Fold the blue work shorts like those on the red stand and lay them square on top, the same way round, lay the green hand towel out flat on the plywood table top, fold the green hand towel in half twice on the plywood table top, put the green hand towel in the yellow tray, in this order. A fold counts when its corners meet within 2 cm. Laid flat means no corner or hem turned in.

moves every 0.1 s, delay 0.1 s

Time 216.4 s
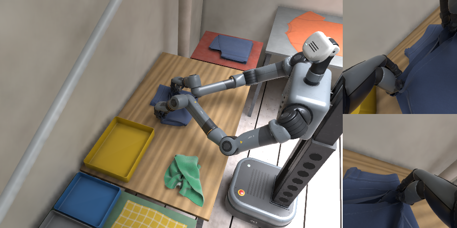C549 R504797560478597510446479582000t515542624i524553625m506552625r487548621e617762550 L487800512494600503585507448000t517462623i524445624m506446625r487452621e570765431

R500504501
R500505501
R500506501
R500505500
R500505500
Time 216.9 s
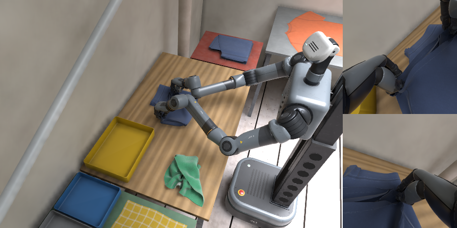C549 R504799560478597511446479582000t515542624i524553625m506552625r487548621e617763550 L487800512494600503585507448000t517462623i524445624m506446625r487452621e570765431

R500504501
R500503501
hold
hold
hold
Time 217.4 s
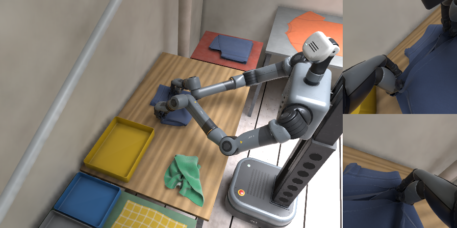C549 R504801560478597511446479582000t515542624i524553625m506552625r487548621e617763550 L487800512494600503585507448000t517462623i524445624m506446625r487452621e570765431

R499499501t506535481i498480490m500489494r500502500
R498499503t504516492i500493496m500500497r499508500
R497499503t502492499i501509499m500512500r498520502
R498499503t501484500i501514500m500515500r499515500
R498499503t501481501i501515500m500515500r499508499
R498499504t500487501i501509500m500507500r500505499
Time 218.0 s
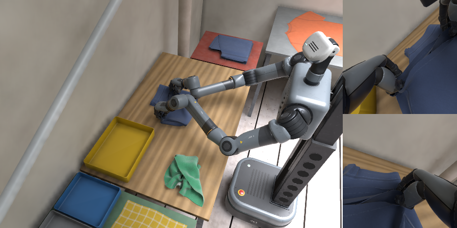C549 R503800562478597510446479582015t517533623i525564625m506565625r486564622e617762550 L487800512494600503585507448000t517462623i524445624m506446625r487452621e570765431

R498499503t500495500i500502500m500502500
R498499503m500499500
R498499503t500501500
R498499503
hold
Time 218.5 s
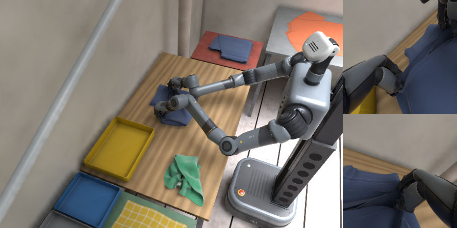C549 R502800563478597510446479582027t517525623i525568625m506568624r486568621e616761550 L487800512494600503585507448000t517462623i524445624m506446625r487452621e570765431

hold
hold
R499500501
R497500502501500500500
R496499502
R495499503500500501500 L500501500
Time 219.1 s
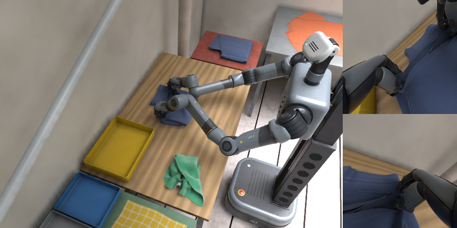C549 R501800564478597511446478582026t517525623i525568625m506568624r486568621e615760549 L487800512494600503585507448000t517462623i524445624m506446625r487452621e570765431

R494500504500500501500
R493500504501500501500 L500501500
R493500504501500501500 L500501500
R493499504 L500502500
R493500504500500502500
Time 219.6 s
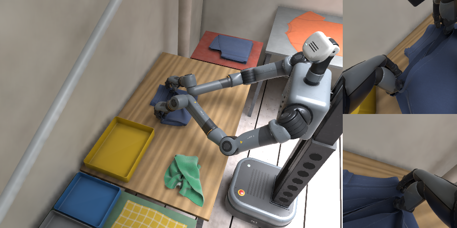C549 R497800566477596512447477581027t517525624i525568625m506568624r486568621e612758548 L487800512494600503585507448000t517462623i524445624m506446625r487452621e570766431

R492500504 L500501500
R492500504501500501500 L500501500
R493499503501500501500 L500502500
R493499504501500502500t500502500
R493498504 L500501500
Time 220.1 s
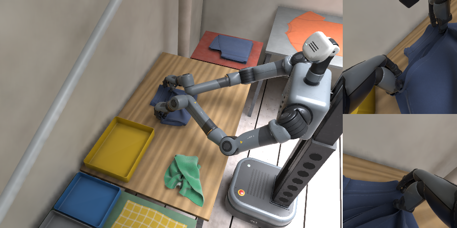C549 R493799569474596513447475581027t517525624i525568625m506568624r486568621e609754545 L487801512494600503585507448000t517462623i524445624m506446625r487452621e570766431

R494497503501500502500t500501500 L500501500
R495494502
R496493502501500502500 L500502500
R497493502
R499492501
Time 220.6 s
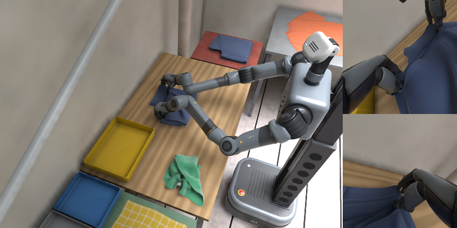C549 R490797570471595514448472581027t517525624i525568625m506568624r486568621e607752544 L487802512494600503585507448000t517462623i524445624m506446625r487452621e570766431

R500491501t500502500 L500501500
R501491500501499500500
R501491500
R502492500500499500500t500499500 L500501500
R503492500500499500500t500499500
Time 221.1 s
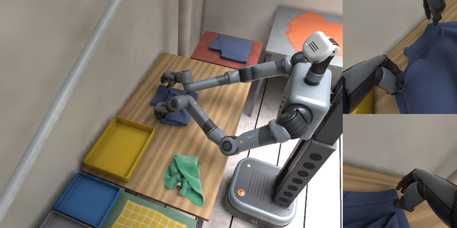C549 R490792570471595515447471580025t517527624i525568625m506568624r486568621e608752546 L487802512494600503585507448000t517462623i524445624m506446625r487452621e570766431

R504493500 L500501500
R504493500
R505493500500499500500
R504494499
R504496499
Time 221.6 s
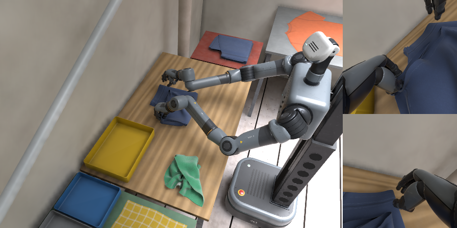C549 R493788570471594514446471579026t517526624i525568625m506568624r486568621e610754549 L487802512494600503585507448000t517462623i524445624m506446625r487452621e570766431

hold
R501499499
hold
hold
hold
R502498500501498499500 L499500500t504467483i498519491m500511494r500498500
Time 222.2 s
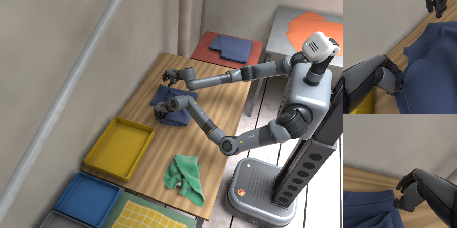C549 R493787570471594514446471579026t517526624i525568625m506568624r486568621e611755550 L487802512494600503585507448000t517462623i524445624m506446625r487452621e570766431

R505495499501496498500 L497500501t502484493i500506496m500501497r499491501
R506495499501495498500 L497500502t500504500i501492500m500490500r499484501
R506495498501496498500 L497499502t499512500i501487500m500487500r498481501
R506495498500496498500 L497499502t499515501i501487501m500487500r499488499
R506495498500495498500 L497499502t499512501m500493500
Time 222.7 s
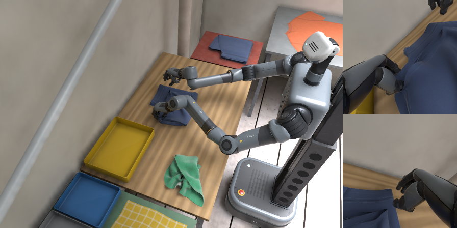C549 R496785569472595514440471575026t517526624i525568625m506568624r486568621e614756553 L485802512494600503585507448010t517465623i525438624m506438624r486437622e570765432

R506495499501495498500e505500510 L497499502t500504500i500498500m500498500
R506494499501496498500 L497499502
R505494498500496498500 L498500502t500499500m500501500
R505495498500496498500 L498500501i500501500
L498500501t500497500r500504500
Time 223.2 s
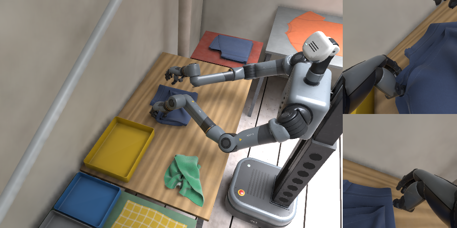C549 R499783568475596513433473569026t517526624i525568625m506568624r486568621e616757557 L484802513494600503585507448027t517475623i526431624m506431624r486432621e569764434

Lt501493499i500503500m500501500r500505500
Lt501490498i500505499m500502499
Lt501494499r500503500
Lt500498500i500502500m500502500
Lt500501500r500502500
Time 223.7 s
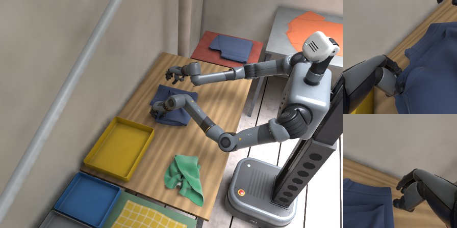C549 R500782568475596512432474568026t517526624i525568625m506568624r486568621e617757558 L483802514494600503585507448015t518466622i525436624m506433624r486437621e569763435

R501500500500499500500 Lt500503501i500499501
L499500500r500502500
R502499499500499499500 L497499500501500501500
R503498498500498499500 L495499501501500502500m500501500
R505498498501498499500 L494500501501500502500r500501500
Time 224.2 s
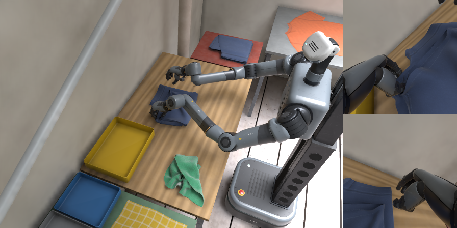C549 R500782567476596512430474567026t517526624i525568625m506568624r486568621e617757558 L482802514493600504585508448018t517469623i525435625m506435624r486439621e569763435

R505498499501497499500 L493500502501500502500
R505498498500497499500 L492500502501499502500
R506497497500497499500 L492500501501499503500
R506498497500497499500 L492499501501500503500t499505501i500497500m500497501r499491500
R505498498500497499500 L492499501501500502500
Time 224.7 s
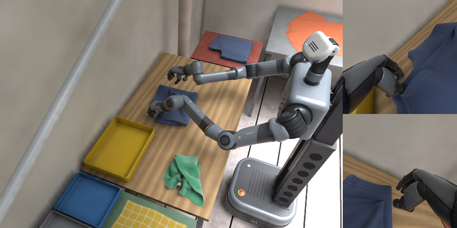C549 R503781566477597512426475563026t517526624i525568625m506568624r486568621e620758560 L478802515489599506585512449018t518470623i525435625m506435624r486440621e568762437

R503498499 L494499501m500497500
R501499500500499500500 L498500500500500501500t500502500r500498500
hold
hold
R503499499500499499500 L500495499
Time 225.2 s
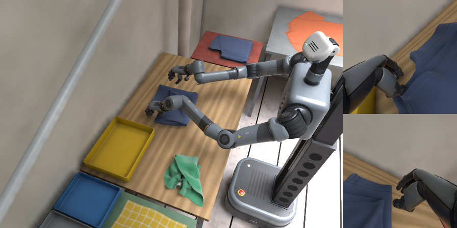C549 R504780566477597511425475561026t517526624i525568625m506568624r486568621e621759562 L476801515487599506585514449026t517475624i525432625m506432624r485432621e567761438

R506498497500497499500 L500489498
R510496495500495498500 L500482497500500501500
R513495494500493497500 L501477497501500501500
R516494493501492497500 L503474496501499501500
R518495492501491496500 L505472495501499501500
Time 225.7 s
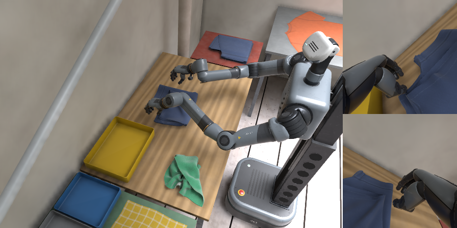C549 R509778563480597509419478554026t517526624i525568625m506568624r486568621e624760564 L476793514486599507585516449026t517475624i525432625m506432624r485432621e567761436

R519497491500490495500 L507475494
R520498490500489495500 L510479495
R520499490500490495500 L516484494499500498500
R519499489499491495500 L523487493498500497500
R516500490499493496500 L526490492498501496500
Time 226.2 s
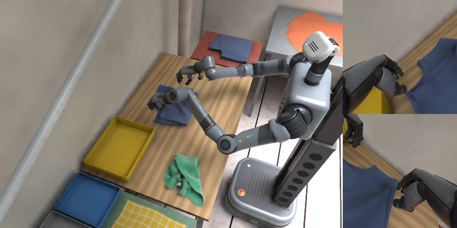C549 R519777558486599507409485538026t517526624i525568625m506568624r486568621e630762568 L482782511487599507585515450026t517475624i525432625m506432624r486432621e567761431

R513500491499494496500 L527492492498501497500
R511501492499494497500 L528495492499501497500
R510501494499495497500e505498506 L528497493499500497500
R508501495499496497500 L527498494498500497500
R506500495499496498500 L524499495
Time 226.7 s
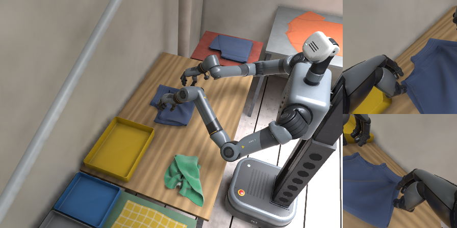C549 R526778553492600504404491528026t517526624i525568625m506568624r486568621e634763571 L497778506491600505586510449026t517475624i525432625m506432624r486432621e570766424

R504501496500497499500 L519500496499501498500e504504491
R503500498500498499500 L513500497
L507500498
R500500500
hold
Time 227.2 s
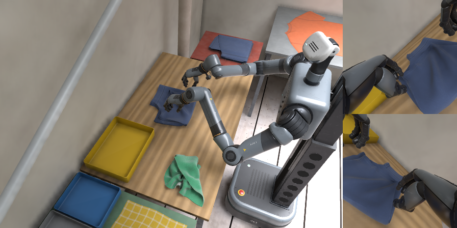C549 R528778552494600503403493524026t517526624i525568625m506568624r486568621e635763572 L505778504493600504585508448026t517475624i525432625m506432624r486432621e573769420

hold
L497502502
L495504504500500499500
L492507506
L489510507
L488512507499500499500
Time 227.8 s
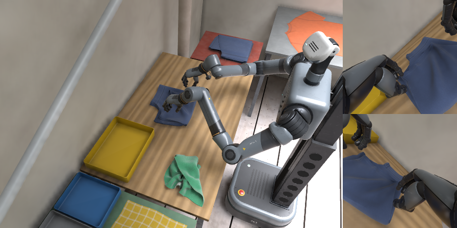C549 R528778552494600503403493524026t517526624i525568625m506568624r486568621e635763572 L503780506494600503585506448026t517475624i525432625m506432624r486432621e572768422

L488514508
L488515508500500499500
L488516507500499499500
L489516507
L489516508500500499500
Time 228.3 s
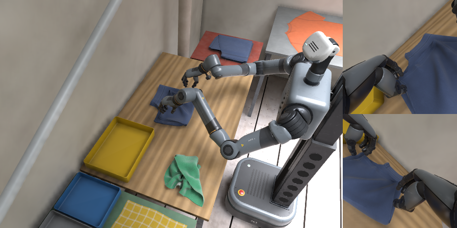C549 R528778552494600503403493524026t517526624i525568625m506568624r486568621e635763572 L496788510497600502586504449026t517475624i525432625m506432624r486432621e570766427

L490517507
L491517506499500499500
L494517504
L497516502
L499513500500500500500
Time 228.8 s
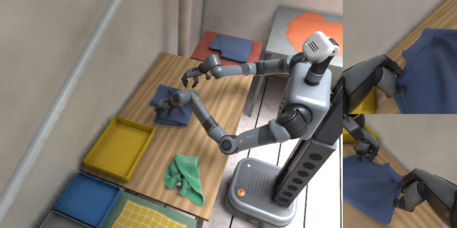C549 R528778552494600503403493524026t517526624i525568625m506568624r486568621e635763572 L491797514499600501586501449026t517475624i525432625m506432624r486432621e570765432

L500509499
L501505499
hold
hold
hold
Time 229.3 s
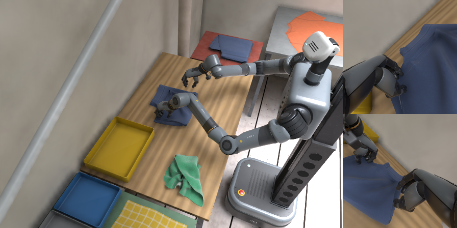C549 R528778552494600503403493524026t517526624i525568625m506568624r486568621e635763572 L491801513499600501586501449026t517475624i525432625m506432624r486432621e570766433

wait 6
L499500499
L498501498
L497501497
L497501497m500500501
L497501496
L497501496
